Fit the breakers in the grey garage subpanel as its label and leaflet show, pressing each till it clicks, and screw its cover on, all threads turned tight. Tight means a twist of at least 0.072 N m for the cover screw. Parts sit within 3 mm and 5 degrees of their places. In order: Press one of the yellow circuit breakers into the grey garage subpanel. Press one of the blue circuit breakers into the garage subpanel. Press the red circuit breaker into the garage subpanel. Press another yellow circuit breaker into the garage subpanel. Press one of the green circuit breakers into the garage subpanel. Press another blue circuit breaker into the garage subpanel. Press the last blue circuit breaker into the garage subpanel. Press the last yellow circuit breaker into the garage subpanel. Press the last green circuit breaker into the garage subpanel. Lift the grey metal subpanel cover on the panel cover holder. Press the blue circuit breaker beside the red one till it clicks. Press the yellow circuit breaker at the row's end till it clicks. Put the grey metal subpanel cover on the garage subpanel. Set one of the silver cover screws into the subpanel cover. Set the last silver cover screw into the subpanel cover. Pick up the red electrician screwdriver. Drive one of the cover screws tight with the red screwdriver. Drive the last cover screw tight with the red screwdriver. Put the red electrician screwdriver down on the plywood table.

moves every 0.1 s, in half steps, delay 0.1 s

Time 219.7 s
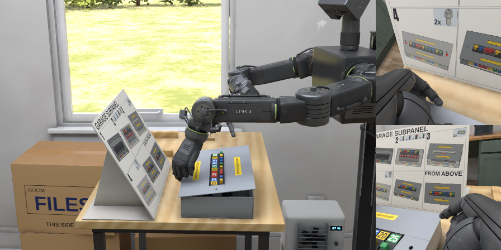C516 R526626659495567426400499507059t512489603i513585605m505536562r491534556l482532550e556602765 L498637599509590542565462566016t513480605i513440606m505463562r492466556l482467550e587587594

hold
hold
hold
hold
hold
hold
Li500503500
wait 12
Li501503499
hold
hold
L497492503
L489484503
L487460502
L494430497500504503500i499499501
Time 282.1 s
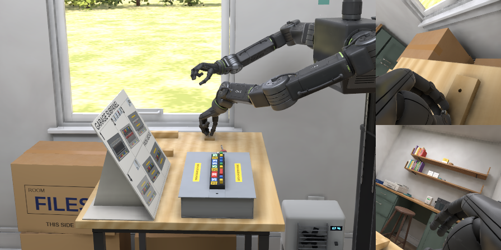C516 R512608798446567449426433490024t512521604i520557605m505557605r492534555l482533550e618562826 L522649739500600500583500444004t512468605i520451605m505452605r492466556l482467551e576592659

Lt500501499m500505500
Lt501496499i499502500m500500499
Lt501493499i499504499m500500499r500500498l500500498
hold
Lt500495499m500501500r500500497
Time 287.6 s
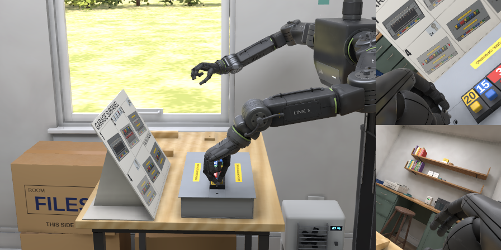C516 R512608798446567449426433490024t512521604i520557605m505557605r492534555l482533550e618563826 L520630568500600500600500493001t512466604i520451606m505455605r492466552l482466547e616574575

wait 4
L501500501
hold
hold
L503504503
L503508506
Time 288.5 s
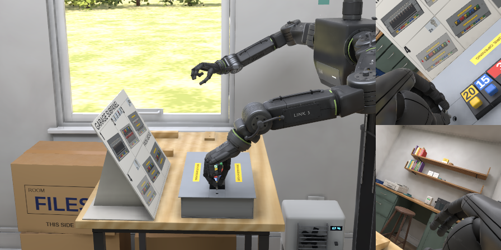C516 R512608798446567449426433490024t512521604i520557605m505557605r492534555l482533550e618563826 L520631568500600500600500494001t512466604i520451606m505455605r492466552l482466547e616574575

L503510506
L501510501
L500508500
L500508497
L501506499
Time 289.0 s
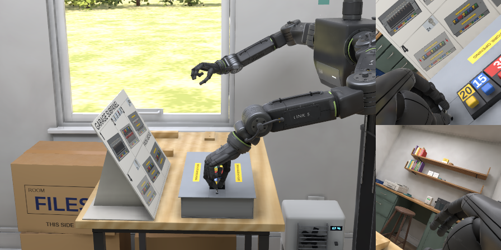C516 R512608798446567449426433490024t512521604i520557605m505557605r492534555l482533550e618563826 L520633569500600500600500493001t512466604i520451606m505455605r492466552l482466547e615575576

L501504499
hold
hold
L503500500
hold
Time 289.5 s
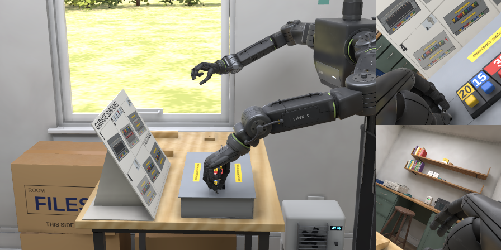C516 R512608798446567449426433490024t512521604i520557605m505557605r492534555l482533550e618563826 L520634569500600500600500493001t512466604i520451606m505455605r492466552l482466547e615575576

hold
hold
hold
L501500501
hold
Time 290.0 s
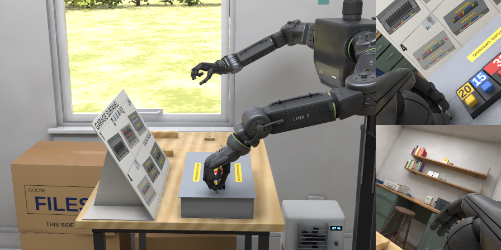C516 R512608798446567449426433490024t512521604i520557605m505557605r492534555l482533550e618563826 L520634569500600500600500494001t512466604i520451606m505455605r492466552l482466547e615575576

hold
L503500500
L503502500
hold
L503504500
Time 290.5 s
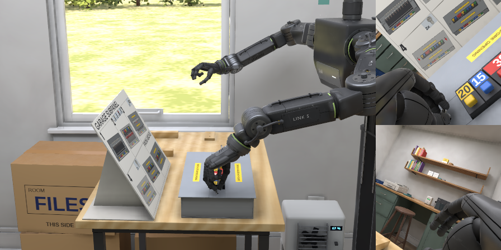C516 R512608798446567449426433490024t512521604i520557605m505557605r492534555l482533550e618563826 L520634569500600500600500494001t512466604i520451606m505455605r492466552l482466547e615575576

L503504500
L503508500
L501510499
L501510499
L500508500t500498500
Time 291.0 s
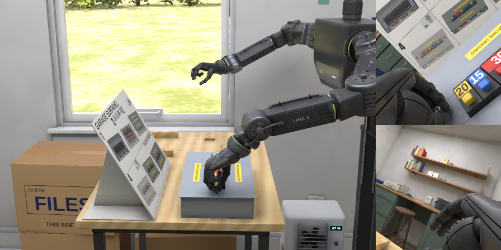C516 R512608798446567449426433490024t512521604i520557605m505557605r492534555l482533550e618563826 L520636569500600500600500494000t513464603i519453605m505455605r492466552l482466547e615576576

L501504501
hold
Li500501500
hold
hold
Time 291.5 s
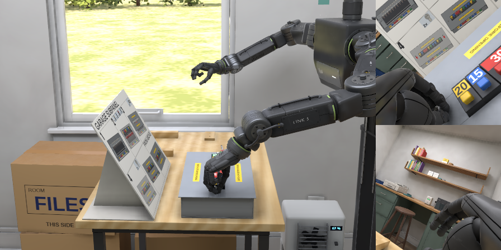C516 R512608798446567449426433490024t512521604i520557605m505557605r492534555l482533550e618563826 L520637569500600500600500494000t513463604i520454605m505455605r492466552l482466547e615576576

L501500501m500499500
Lt500504500i500498500m500496500r500500502l500500501
Lt500509500i500494500m500493500l501501502
L501498501t500510501m500493501l501501503
L501490501t500510501i500494501r500500502
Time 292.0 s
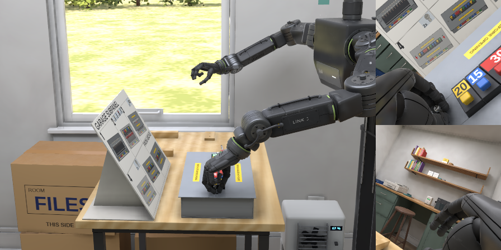C516 R512608798446567449426433490024t512521604i520557605m505557605r492534555l482533550e618563826 L520637569500600500600500494004t513467604i519451605m505451605r492466553l482467548e615576576

L501482501t500508501l500500501
L503474500t500504500
L503470500t500501500i501500500
L503476500t500498500i500501500r500500501
hold
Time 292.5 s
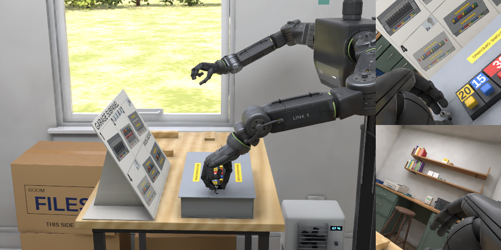C516 R512608798446567449426433490024t512521604i520557605m505557605r492534555l482533550e618563826 L520632569500600500600500494015t513475605i520447606m505448605r492466555l482467550e616574575

hold
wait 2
Lt500501500i500498500m500500499
Lt500509502i500489502m499506495
Lt500522502i498476502m499515480
Lt500531499i497469499m500516466
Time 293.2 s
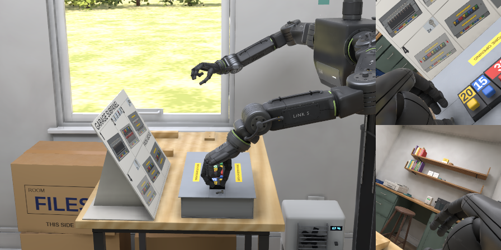C516 R512608798446567449426433490024t512521604i520557605m505557605r492534555l482533550e618563826 L520632569500600500600500494019t513478606i520442607m505451602r492466556l482467550e616574575

Lt500528497i494474496m501509465
Lm501501478
Lt500509498i496494498m500499490
hold
hold
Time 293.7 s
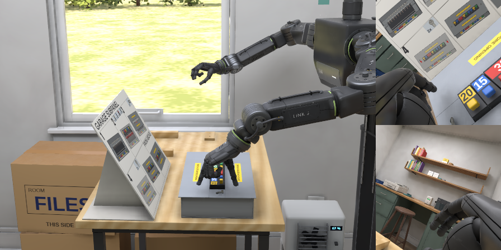C516 R512608798446567449426433490024t512521604i520557605m505557605r492534555l482533550e618563826 L520632569500600500600500494059t512509604i514411604m505463564r492466556l482467550e616574575

Lt500495501i500505501
Lt500491499i500510498
Lt500488495i500512494
Lt500487489i500513487
Lt500488488i500511489
Lt501488491i501510493
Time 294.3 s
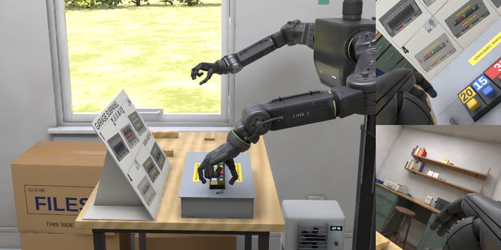C516 R512608798446567449426433490024t512521604i520557605m505557605r492534555l482533550e618563826 L520632569500600500600500494036t513495597i513428596m505464563r492466556l482467550e616574575

Lt501489496i501510498
Lt501491498i501510499
Lt501490499i501510500
Lt501492500i501505500
Lt500497500i500501500
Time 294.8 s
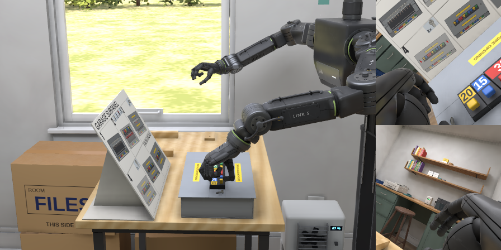C516 R512608798446567449426433490024t512521604i520557605m505557605r492534555l482533550e618563826 L520632569500600500600500494014t514480591i514443592m505464563r492466556l482467550e616574575

Lt499505499i500502499m500500498r500500499l500500499
Lt499504500i500502500m500499500r499500500l501500500
Lt500498500l500500501
Lt501497500m500500501l500500501
Lt501496500
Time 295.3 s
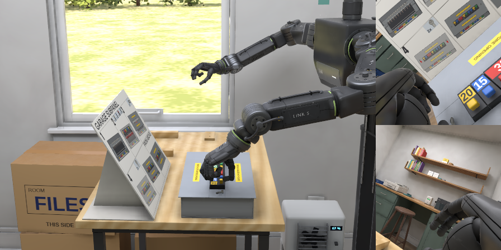C516 R512608798446567449426433490024t512521604i520557605m505557605r492534555l482533550e618563826 L520632569500600500600500494011t514478591i515445592m505463562r491466556l482467550e616574575

Lt500499499i500503499m500500499r500500499l500500499
Lm500500498r501500498l500500498
Li500501500m501500500r501500500l501500500
Lt501499500i500499500m500500501
Lr500500501l500500501
Li500499500
Lt500499500
hold
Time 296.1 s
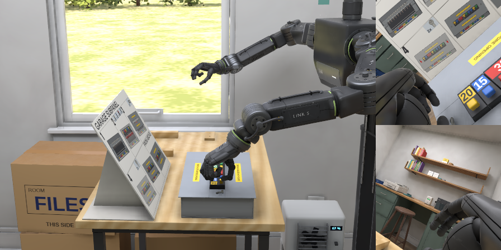C516 R512608798446567449426433490024t512521604i520557605m505557605r492534555l482533550e618563826 L520632569500600500600500494008t515476590i515446591m505463562r492466555l482467550e616574575

L501496499501496501500
L501492499504490504500
L501488499507484504500
L504486498507480504500
L504484498507478504500
L504484498509476505500
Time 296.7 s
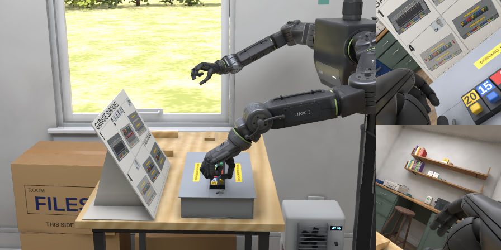C516 R512608798446567449426433490024t512521604i520557605m505557605r492534555l482533550e618563826 L520630569498600503600502503008t515475590i515446591m505463562r492466555l482467550e617574575

L504484498509476505500
L503484500509476505500
L503484500509476505500
L503486500507476507500
L504490498507476507500e510490495
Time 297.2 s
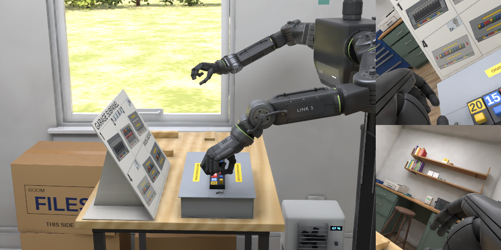C516 R512608798446567449426433490024t512521604i520557605m505557605r492534555l482533550e618563826 L520627569493599508598505520008t515475590i515446591m505463562r492466555l482467550e620572574

L504494498509476505500
L504498498509476505500
L506500500509476505500
L506502500509476505500
L506502500509476505500
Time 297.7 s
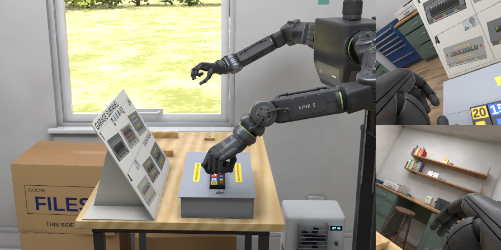C516 R512608798446567449426433490024t512521604i520557605m505557605r492534555l482533550e618562826 L520627569488598512593507536008t515475590i515446591m505463562r492466555l482467550e622571573

L506502500509476505500
L506502500509476505500
L506502500509476505500
L506502500509476505500
L507502498509476505500
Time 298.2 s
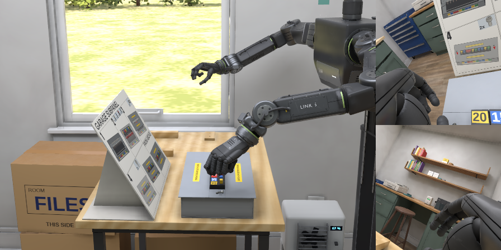C516 R512608798446567449426433490024t512521604i520557605m505557605r492534555l482533550e618562826 L521627569482597516585507551008t515475590i515446591m505463562r492466555l482467550e623572572

L507502498507476504500
L507502498507476504500
L504502498509476505500
L504502498507476507500
L506502500509476505500
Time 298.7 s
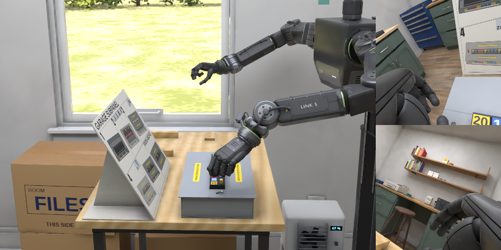C516 R512608798446567449426433490024t512521604i520557605m505557605r492534555l482533550e618562826 L521628569477596518577507564008t515475590i515446591m505463562r492466555l482467550e624573572

L506502500509476505500
L506502500509476505500
L506502500509476505500
L506502500507476504500
L506502500507476504500
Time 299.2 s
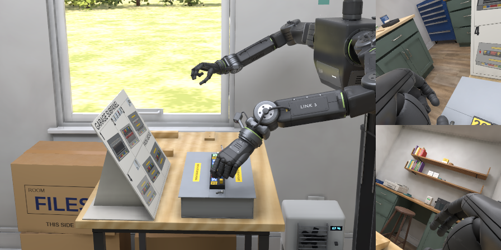C516 R512608798446567449426433490024t512521604i520557605m505557605r492534555l482533550e618562826 L522628569471594519565505576008t515475590i515446591m505463562r492466555l482467550e625574572

L506502500507476504500
L506502500507476507500
L506502500507476507500
L506504500509476505500
L506504500509476505500
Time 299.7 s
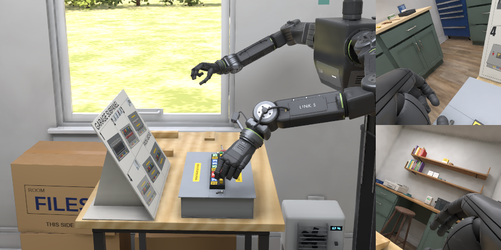C516 R512608798446567449426433490024t512521604i520557605m505557605r492534555l482533550e618562826 L522629569464592518552503586008t515475590i515446591m505463562r492466555l482467550e625575573

L506504500509478505500
L506508500507480504500
L504514501504486504500
L503524500e492506503
L503524500
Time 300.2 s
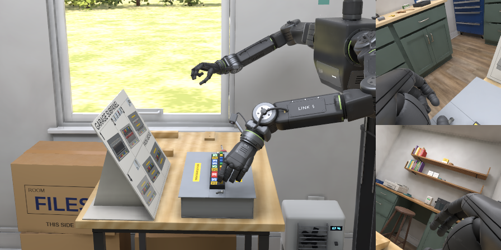C516 R512608798446567449426433490024t512521604i520557605m505557605r492534555l482533550e618562826 L523631569459590518539500592008t515475590i515446591m505463562r492466555l482467550e624576573

L501516499500498500500
L503508500
hold
hold
hold
hold
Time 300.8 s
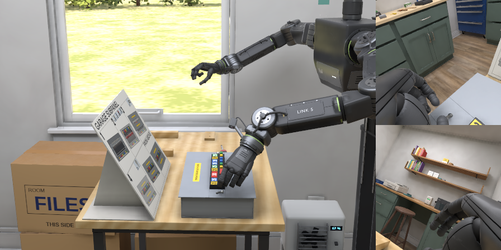C516 R512608798446567449426433490024t512521604i520557605m505557605r492534555l482533550e618562826 L523634569459590517538500592008t515475590i515446591m505463562r492466555l482467550e624577573

L503512497500498500500
L506524497500494500500
L506530497
L503528500
L503522500500498500500
L503520500
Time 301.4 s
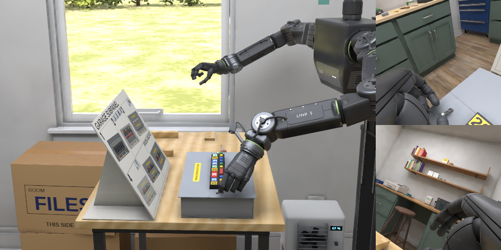C516 R512608798446567449426433490024t512521604i520557605m505557605r492534555l482533550e618562826 L523638568459590516536500593008t515475590i515446591m505463562r492466555l482467550e623578574

hold
hold
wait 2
L500500500
L499500501
hold
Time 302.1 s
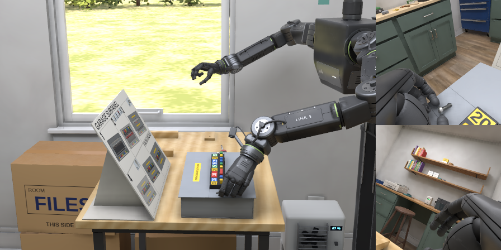C516 R512608798446567449426433490024t512521604i520557605m505557605r492534555l482533550e618562826 L523640568459590516536500593008t515475590i515446591m505463562r492466555l482467550e622580575

Lt500500501
hold
Li499499501
Lt499501501
hold
Lt499498500i500503500
Lt500496500i501505500
hold
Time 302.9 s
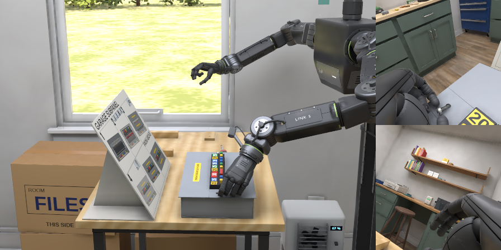C516 R512608798446567449426433490024t512521604i520557605m505557605r492534555l482533550e618562826 L523640568459590516536500593007t514474591i515447592m505463562r492466555l482467550e622580575

L501502499i501505500
Li501505500
Li500505500
Lt500501499i500501499
Lt500498498i500502498m500500498r500500498l501500499
